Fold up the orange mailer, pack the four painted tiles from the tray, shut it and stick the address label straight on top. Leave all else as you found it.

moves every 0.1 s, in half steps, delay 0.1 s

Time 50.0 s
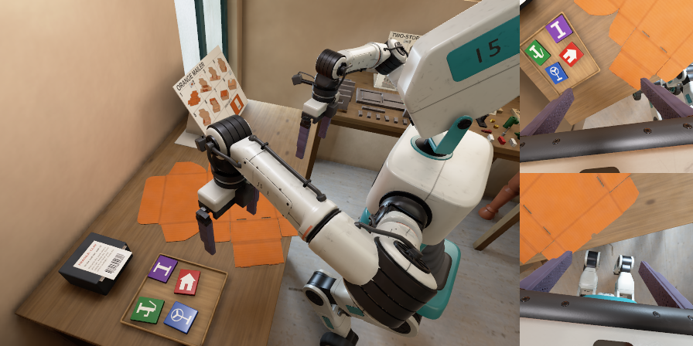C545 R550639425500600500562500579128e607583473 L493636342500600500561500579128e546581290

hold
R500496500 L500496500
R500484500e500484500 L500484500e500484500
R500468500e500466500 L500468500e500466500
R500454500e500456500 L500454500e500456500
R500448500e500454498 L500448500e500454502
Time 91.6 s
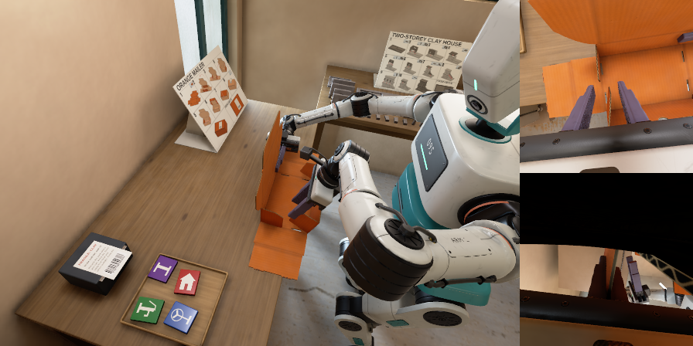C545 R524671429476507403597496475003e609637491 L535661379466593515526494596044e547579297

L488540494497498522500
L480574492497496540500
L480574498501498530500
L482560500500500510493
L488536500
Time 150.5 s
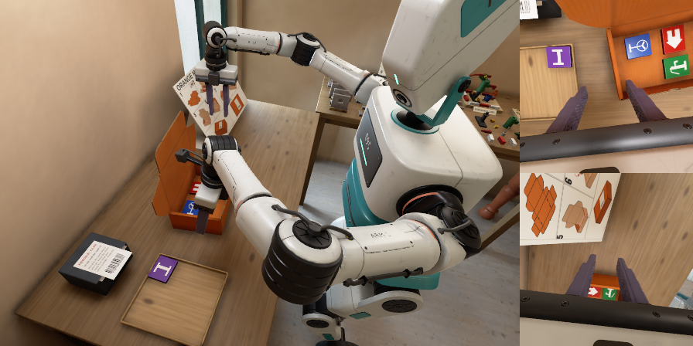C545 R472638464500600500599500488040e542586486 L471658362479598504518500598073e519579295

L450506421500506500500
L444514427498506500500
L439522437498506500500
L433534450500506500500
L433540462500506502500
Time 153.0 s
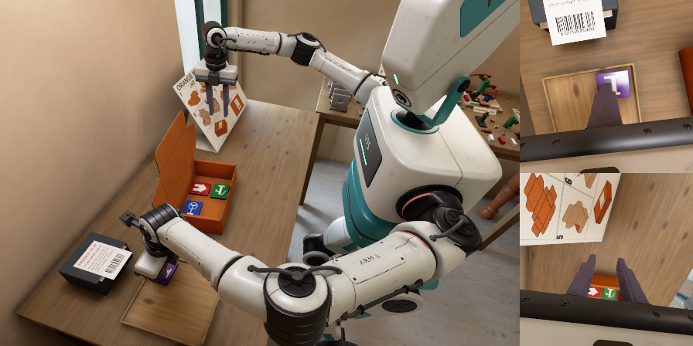C545 R472638464500600500599500488040e542586486 L446677334479598506527500596000e519595287

L500454500500504500540
L500486498500502500540
L500500500500500498527
hold
hold
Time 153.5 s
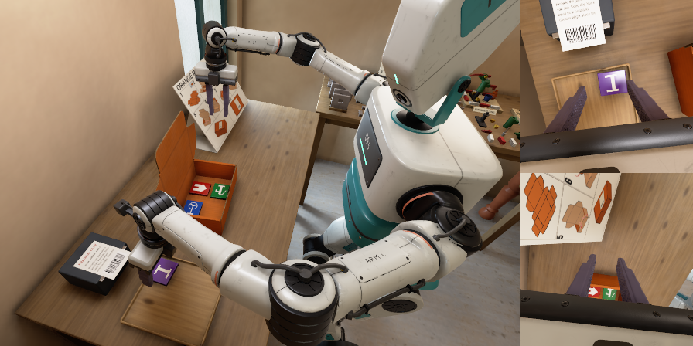C545 R472638464500600500599500488040e542586486 L446669334480598506529500596077e520591287

hold
L498526514500500500460
L497550526500500500460
L498554518500500500460
L498546506500500502460
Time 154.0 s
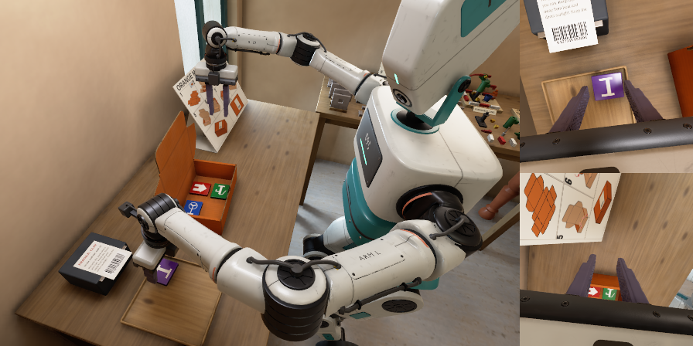C545 R472638464500600500599500488040e542586486 L446676337481598506529500596056e519594289

L500532500500500502460
L500520498500500500463
L502514498
L506514498
L514514490
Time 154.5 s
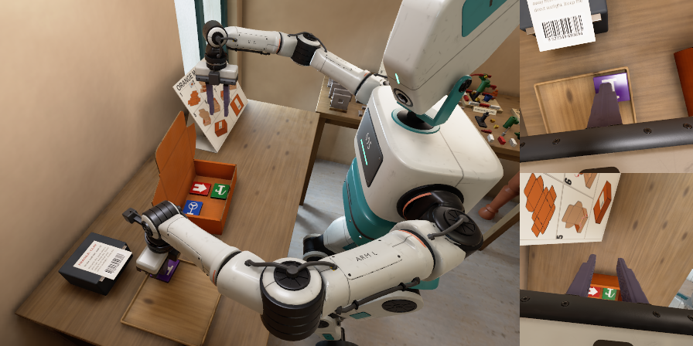C545 R472638464500600500599500488040e542586486 L445681337479598506529500596000e518597290

L520514484
L521514478
L521514478
L516512482
L508510490
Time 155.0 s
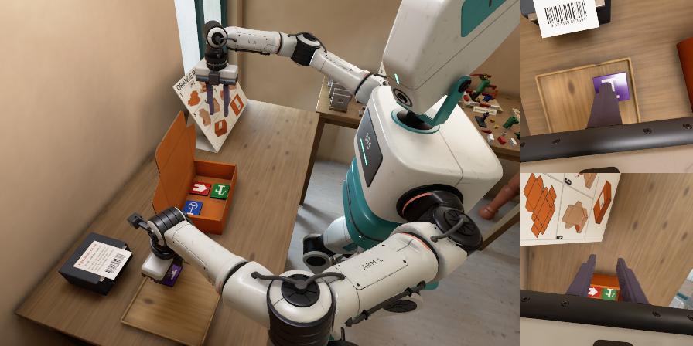C545 R472638464500600500599500488040e542586486 L449681334479597507529499596000e521596284

L502496494e500486504
L500480498498500498540e500482504
L498460502500500500540
L500454500500498500540
L500472498500498500540
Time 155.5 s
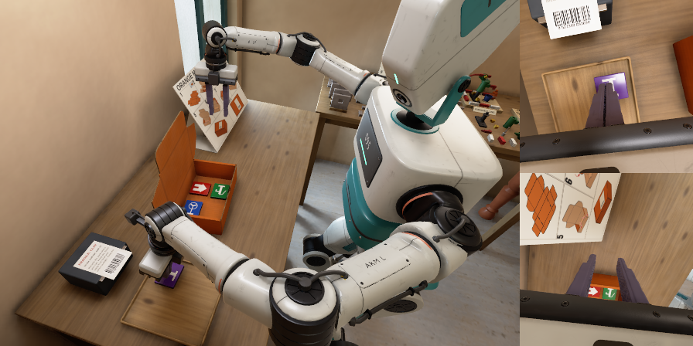C545 R472638464500600500599500488040e542586486 L449674333480598506529500596023e521592284

L500490500500500500540
L500500500500500500536
hold
hold
hold
L502504502500470500490
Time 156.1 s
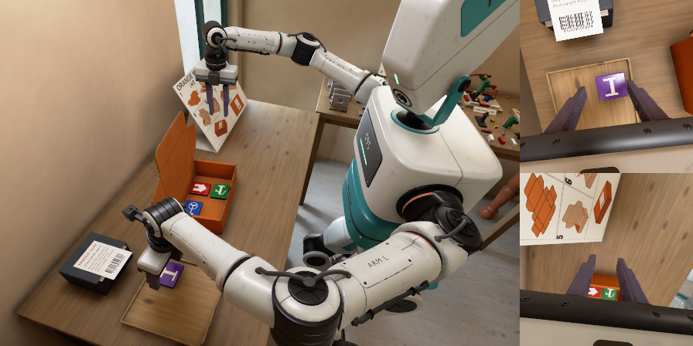C545 R472638464500600500599500488040e542586486 L449673333479598506528500596077e521592284

L502508504500440500500
L500508504500432500500
L500510504500432498500
L500510504500432500500
L502510504500430500500e487494536
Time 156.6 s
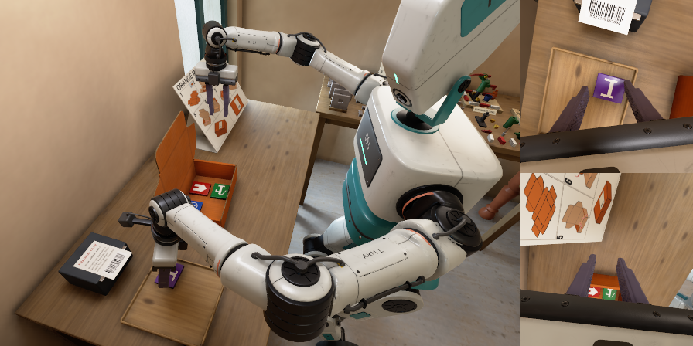C545 R472638464500600500599500488040e542586486 L449675334480598495474500596067e518591291

L502510504500430500500
L502508502500432500500
L502510502500432500500
L502510504500430500500
L500510504500430500500
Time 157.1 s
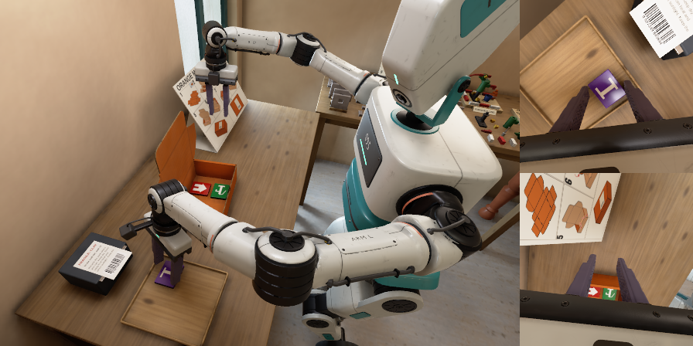C545 R472638464500600500599500488040e542586486 L450677335486598484423500564067e515591300

L500510504500436500500
L502522502500462500500
L500532502500488500481
L500524500
hold
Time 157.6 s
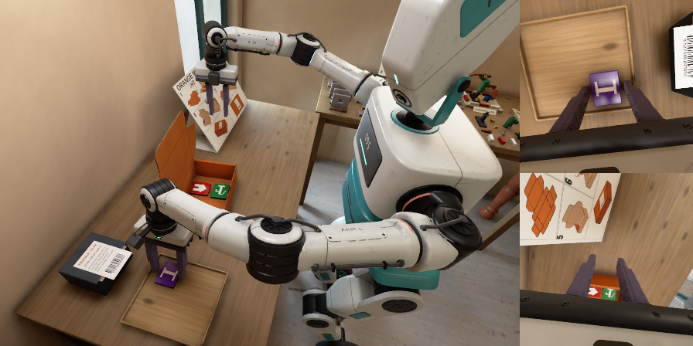C545 R472638464500600500599500488040e542586486 L450683336495598480403501525067e513596308

hold
hold
hold
L500494500500500500492
L500468500
L502438502500506500500
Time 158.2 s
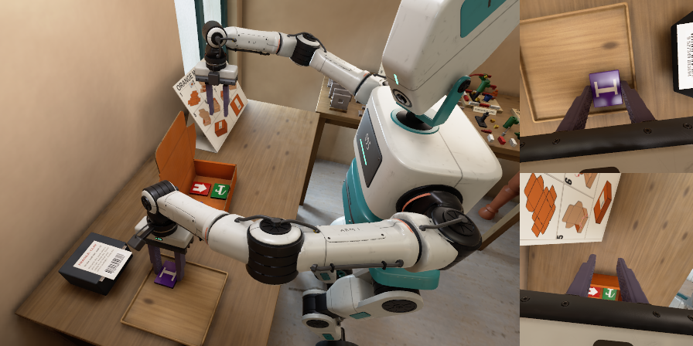C545 R472638464500600500599500488040e542586486 L450683336495598480403500525054e513596308

L518424510500528500500
L536426519500552500500e521440456
L547434531500564500500e523442457
L551444543500566498500
L553460557500564498500
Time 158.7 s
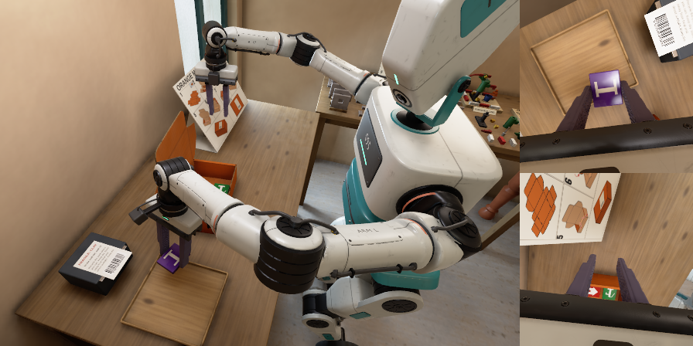C545 R472638464500600500599500488040e542586486 L457665340487598483417499556054e517583299

L552476567500564498500
L550488573500566498500
L548494577500566498500
L546498577500564500500
L542502577500560500500e495496524
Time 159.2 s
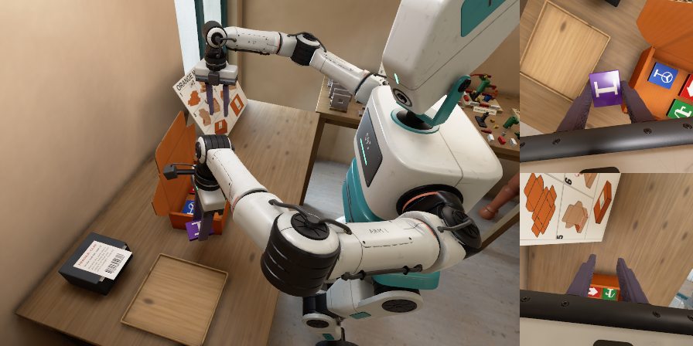C545 R472638464500600500599500488040e542586486 L472658361480598494473500596054e518578299

L524502579502544500500e491496542
L504502580502526498500e485506556
L492506578500518498500
L490512572500518500500
L489512556502514502500
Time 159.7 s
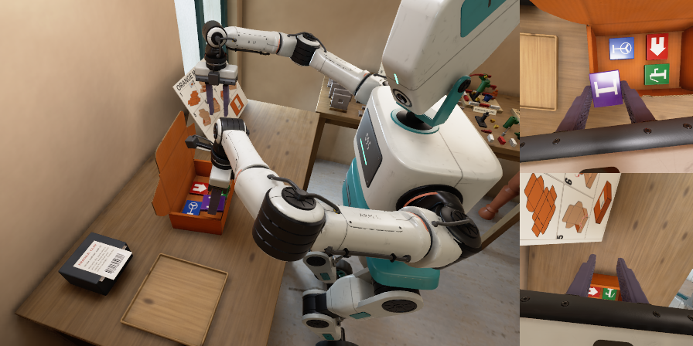C545 R472638464500600500599500488040e542586486 L476659383480598501507501600054e515580314

L491512534502508502500
L494506514
L498502504
hold
hold
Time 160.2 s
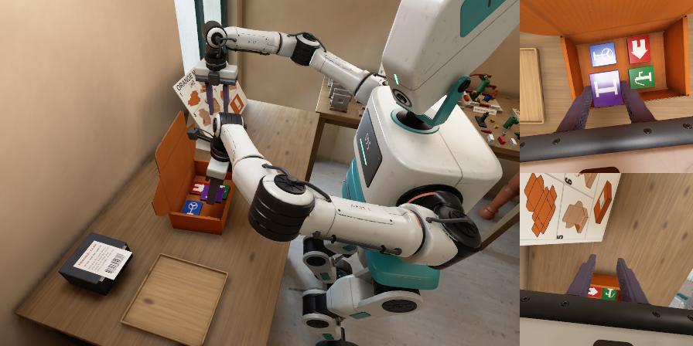C545 R472638464500600500599500488040e542586486 L474661389479598503512500599054e514582318

L496540500
L494582500
L494594500
L494580500
L498556500
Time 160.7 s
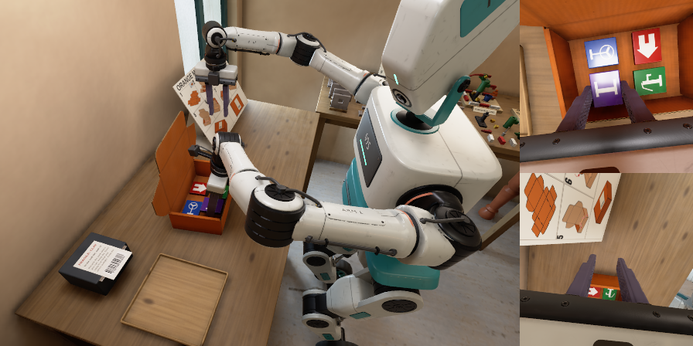C545 R472638464500600500599500488040e542586486 L473680389480598502512500599054e512592320

L500532500500500500510
L500512500500500500509
hold
hold
L500492500
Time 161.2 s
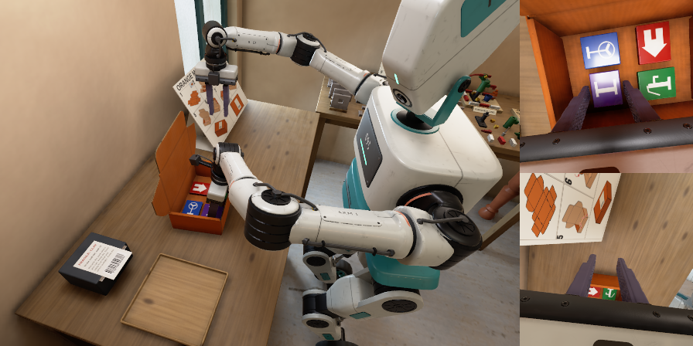C545 R472638464500600500599500488040e542586486 L473684389479598502512500599063e512594321

L502454500
L506412498500496500481e508448490
L508400488504474498500e512440482
L509408476508450496500e513446476
L501422456510440496500
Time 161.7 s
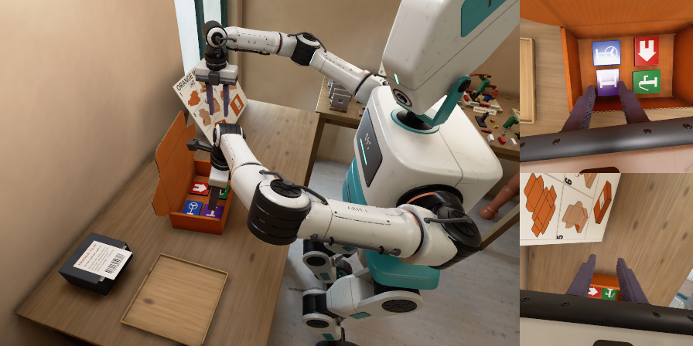C545 R472638464500600500599500488040e542586486 L474666387480598502498498600044e514585318

L493432440510438494500
L482442430508436494500
L474452427508438494500
L462460425508438496500
R496500498500500500504 L452468425508438496500
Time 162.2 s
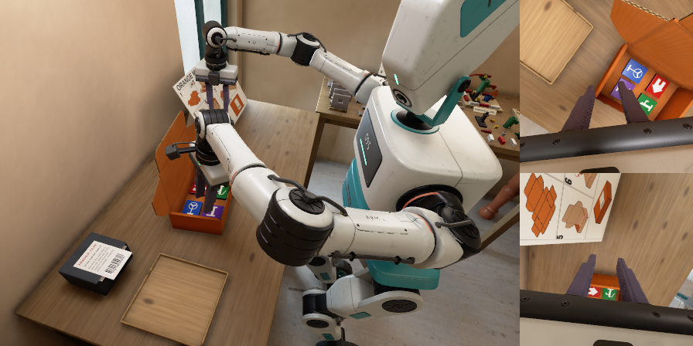C545 R472638464500600500599500488040e542586486 L468648367484599500436490576044e518576304

R478506485500500504500 L440476433510438496500
R457512471502500508500 L429480446510438496500
R449512465502500508500 L421488466508442496500
R449512467502500508500 L418492486506444496500
R449512467500500510500 L432494500506454498500
